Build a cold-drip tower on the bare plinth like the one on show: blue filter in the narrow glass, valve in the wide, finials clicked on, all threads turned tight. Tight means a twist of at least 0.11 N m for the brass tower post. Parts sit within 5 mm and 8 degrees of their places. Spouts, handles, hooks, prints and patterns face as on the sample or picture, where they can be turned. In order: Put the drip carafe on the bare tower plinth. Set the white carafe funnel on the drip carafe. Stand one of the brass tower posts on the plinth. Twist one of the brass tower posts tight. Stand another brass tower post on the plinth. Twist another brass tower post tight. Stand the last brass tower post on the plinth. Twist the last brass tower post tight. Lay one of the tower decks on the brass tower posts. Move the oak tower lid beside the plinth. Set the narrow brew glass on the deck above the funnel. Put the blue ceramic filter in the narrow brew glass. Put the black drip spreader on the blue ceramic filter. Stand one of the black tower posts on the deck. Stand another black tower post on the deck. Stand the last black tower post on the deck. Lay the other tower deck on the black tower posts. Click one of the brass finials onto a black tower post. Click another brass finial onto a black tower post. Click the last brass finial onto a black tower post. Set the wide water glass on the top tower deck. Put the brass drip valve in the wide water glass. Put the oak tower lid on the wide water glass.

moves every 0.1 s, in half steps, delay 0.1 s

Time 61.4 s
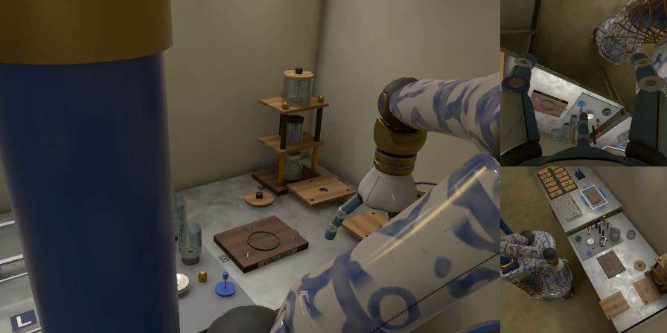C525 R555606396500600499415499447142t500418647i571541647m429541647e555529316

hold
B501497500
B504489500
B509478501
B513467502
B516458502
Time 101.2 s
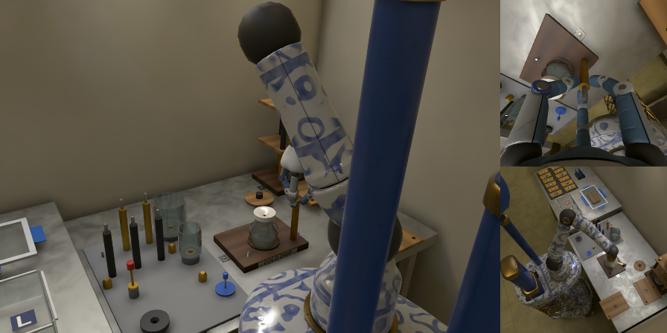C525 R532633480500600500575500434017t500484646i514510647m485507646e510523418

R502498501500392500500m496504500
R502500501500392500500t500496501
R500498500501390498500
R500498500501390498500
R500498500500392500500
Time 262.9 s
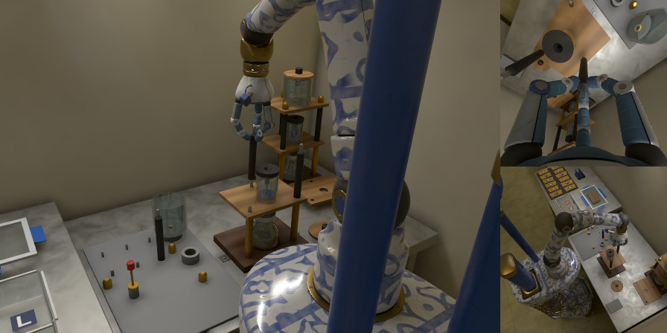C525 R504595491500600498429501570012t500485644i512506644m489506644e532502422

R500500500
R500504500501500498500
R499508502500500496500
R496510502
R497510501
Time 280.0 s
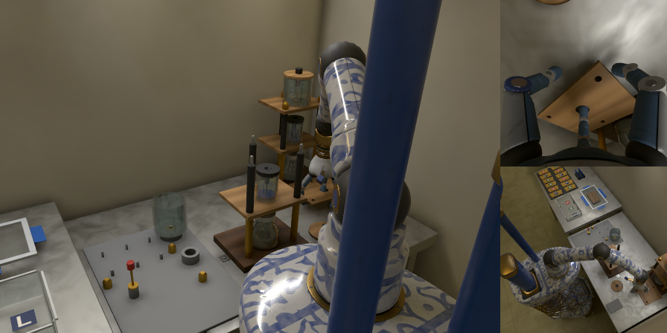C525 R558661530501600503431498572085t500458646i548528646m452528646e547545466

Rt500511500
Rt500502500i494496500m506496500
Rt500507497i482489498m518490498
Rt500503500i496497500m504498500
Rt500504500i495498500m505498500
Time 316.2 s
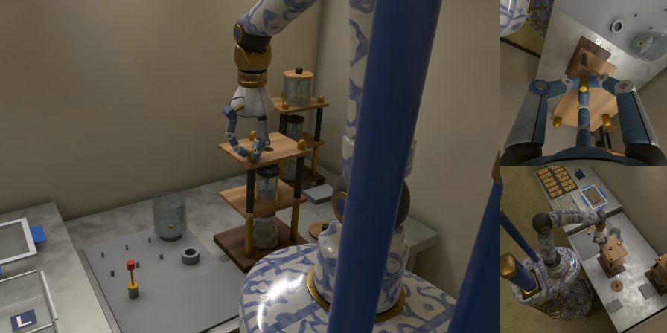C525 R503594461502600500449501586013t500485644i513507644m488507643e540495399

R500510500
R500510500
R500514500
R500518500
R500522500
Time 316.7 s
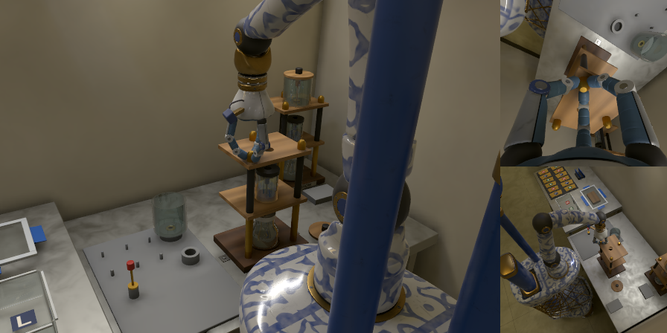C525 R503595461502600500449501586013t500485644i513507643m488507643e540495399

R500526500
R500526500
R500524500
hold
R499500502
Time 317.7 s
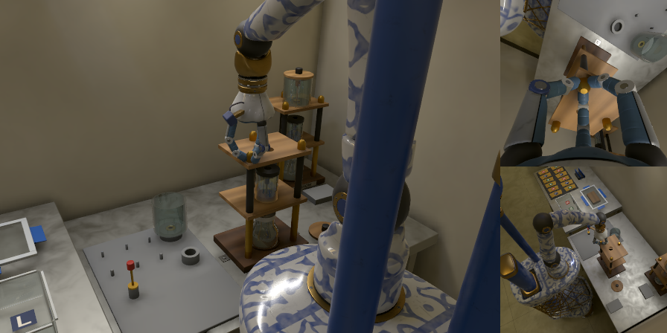C525 R503596461502600500449501586012t500486643i513507643m488506643e539495400

hold
R500500500
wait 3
R500502500t500513493i482490489m517491489
Rt500502499i496498499m503498499
R503502499t500499500i501500500m499500500
R503500499t500499500i501501500m499500500
R500482500t500499500i501501500m499501500
R494460501t500498500i502501500m499501500
R471448512t500493501i505503501m494504501
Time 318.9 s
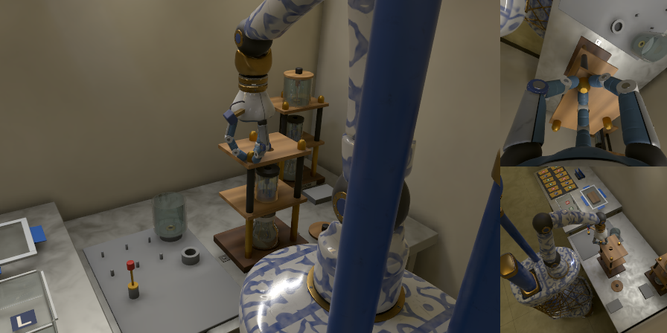C525 R503593461502600500449501586018t500483644i515509644m486507644e540494398

R445454526t500493502m494504502
R420482539498498499500t500488502i510506502m489507502
R408510543t500485502i513507502m487508502
R408530543499498502500t500482501i516509501m484510501
R411542542t500481501i517510501m483510501
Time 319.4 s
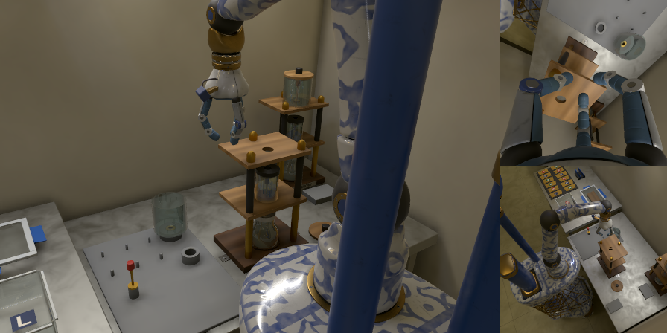C525 R485588470503600499448502585046t500467646i527515646m474515646e529499412

R415554540t500481500i517510500m482510500
R419562538t500482500i517510500m483510500
R425570535501498503500
R432578532
R439586528
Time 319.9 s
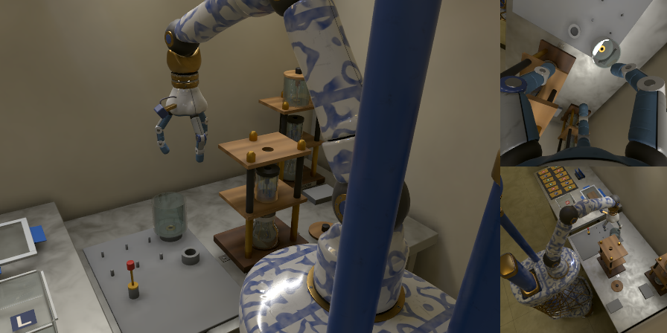C525 R463604480502600498447503585098t500442646i549528647m451528647e513512428

R449592524501498503500
R462592518
R475588513
R487570506
R495548504
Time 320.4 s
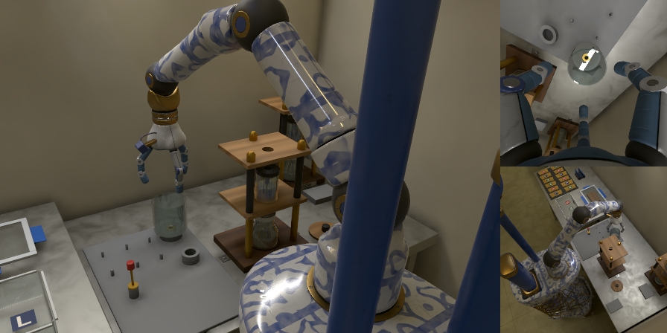C525 R452628485502600498446503584101t500441646i551529646m450529647e502526438

R500524500
hold
hold
hold
R501514503
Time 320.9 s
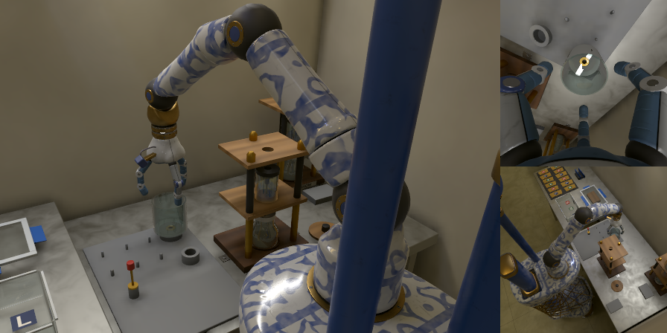C525 R452632485501600499446502584101t500441646i551529646m450529647e502527438

R501528503
R499534502502500501500
R500534500t500505500i497498500m502499500
R500530500t500507500i495497500m504498500
R500520500t500506500
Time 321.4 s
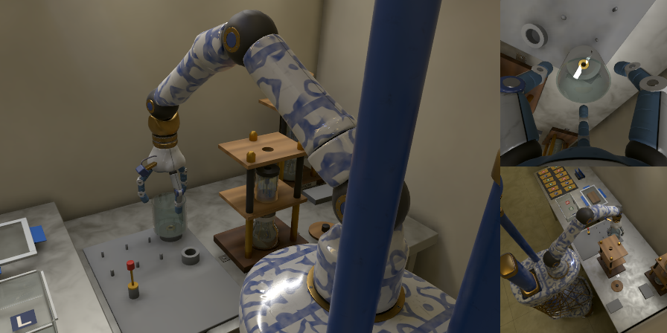C525 R452640486501600499446501584099t500443646i550529646m450529647e500531440

R500510500t500499500i498499500m501499500
Rt500504500i492496500m507496500
Rt500498500i499500500m502499500
Rt500503500i495497500m504498500
Rt500505500i500499500m504498500
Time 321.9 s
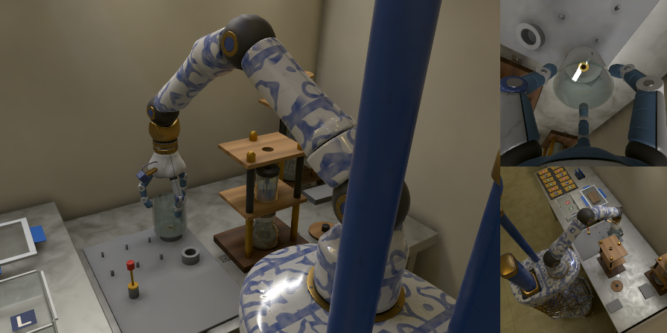C525 R452642486501600499446501584087t500447647i544526646m456526647e500531440

Rt500505500i500499500
Rt500505500m503498500
Rt500506499i490494499m509495499
Rt500515498i479488496m519489496
Rt500521496i471484493m527484493
hold
R501490498t500521496i474485493
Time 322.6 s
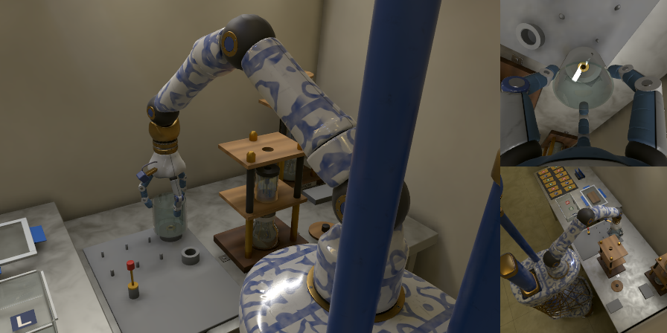C525 R452642486501600499446501584080t500451646i541524646m459524646e500531441

R501476498
R500460500t500520496m525486493
R500450500
R503432499i476485494m524486494
R506412499
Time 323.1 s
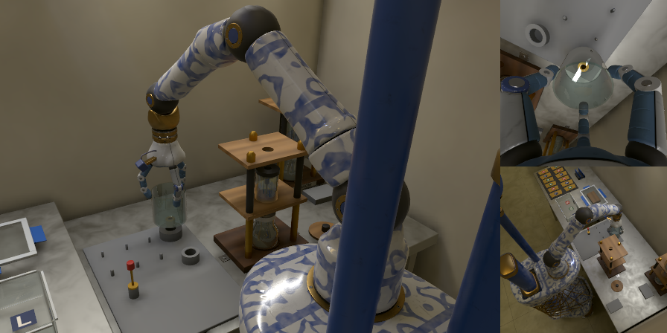C525 R452630486501600499446501584080t500451646i541524646m459524646e502526437

R510398499
R514392500t500519497i476486494
R521390497500502500500
R527390496
R534394496498502499500
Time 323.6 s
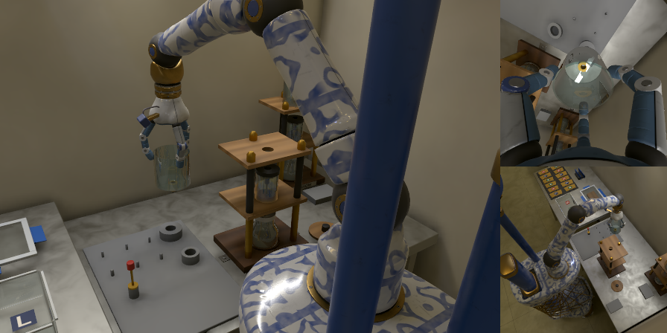C525 R456602485500600500447500585080t500451646i541524646m459524646e511514430

R541396495498502499500
R551400495
R559406493500502500500
R569414492
R579422489498502499500
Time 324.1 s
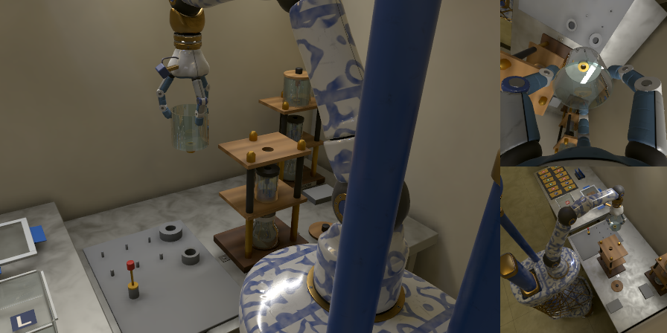C525 R471575483499600500448500585080t500451646i541524646m459524646e523504421

R589436488498504499500
R597446489
R603464488
R607482488499502497500
R602504489i477485494m524487494
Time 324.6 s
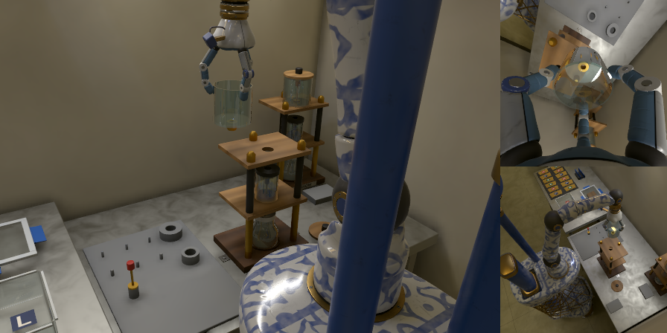C525 R497563480499600499450500587080t500451646i541524646m459524646e536497408

R593526489498502499500
R569540492
R537542498
R513530499
R503514499
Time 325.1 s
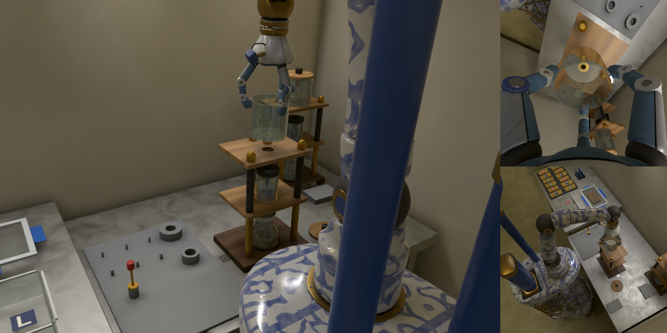C525 R512572478499600499451501587080t500451646i542524646m459524646e541495403

hold
hold
hold
R500500500
R500504500
R500508500
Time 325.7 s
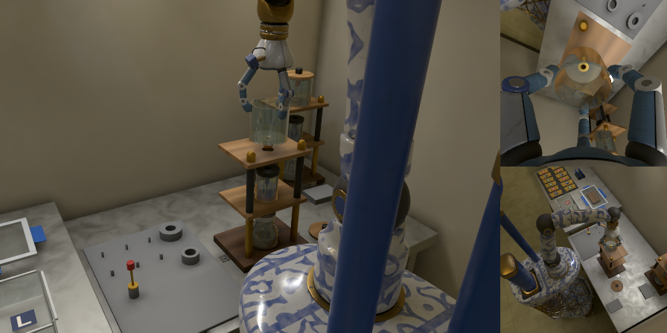C525 R512573478500600499451501587080t500451646i542524646m459524646e540495404

R500510500501500498500
R500510500
R499508502
R500508500
R500510500
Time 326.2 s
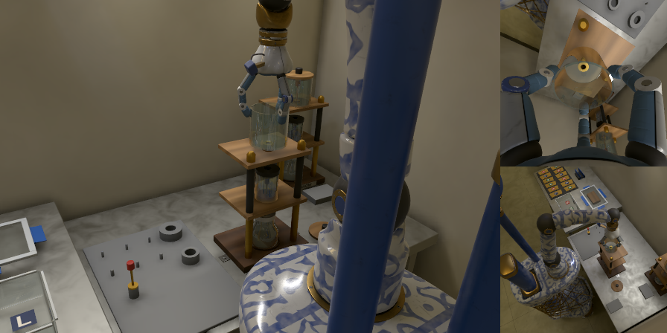C525 R512576478500600499451501587080t500451646i542524646m459524646e540495404

R500510500
R500510500
R500510500
R501510498t500513498i483489497m517490497
Rt500504500i495497500m505497500
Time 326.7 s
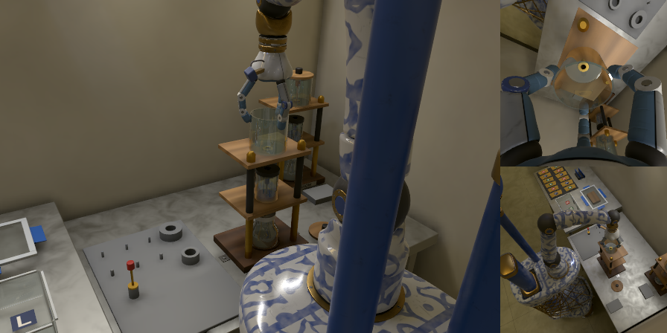C525 R512580478500600499451501587080t500451646i542524646m459524646e540496405

Rt500499500i501500500m499500500
Rt500499500i501501500m499501500
Rt500498500i501501500m499501500
Rt500498500i502501500m498501500
Rt500494500i505503500m494503500
Rt500493500i507504500m493504500
Rt500495500i505503500m494503500
hold
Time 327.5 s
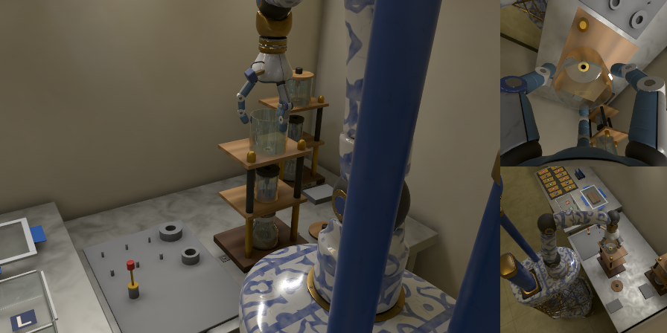C525 R512580478500600499451501587097t500443647i549528647m452528647e540496405

hold
hold
R500494500
R500474500
R495454497
R476442482500498500500
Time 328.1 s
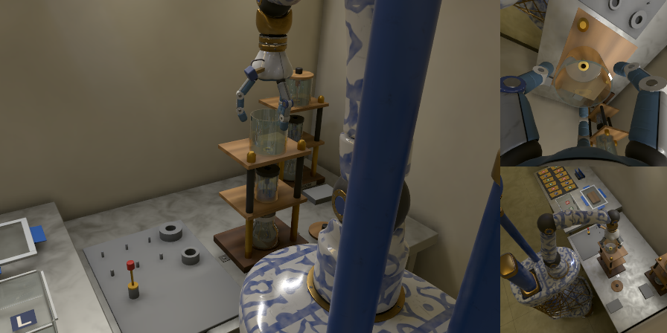C525 R512576478500600499451501587100t500442646i550529647m450529647e540495403

R452444464500494500500t500505500i497498500m502498500
R432476451500490500500t500511500i492495500m507496500
R420510444500488500500t500513500i490494500m510494500
R416532441500488500500t500509500i490494500m510494500
R418544443499488502500t500507500i490494500m510494500
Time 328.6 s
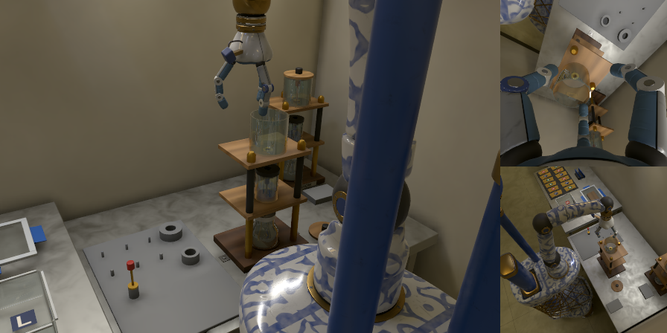C525 R496570467501600500444501583081t500453647i542524647m457525647e539495399

R422550447499488502500t500510500i490494500m510494500
R422556447499488502500t500511500i490494500m511494500
R425560447499488502500t500512500i489494500m511494500
R426562448499488502500t500512500i489494500m511494500
R429564452499488502500i493496500
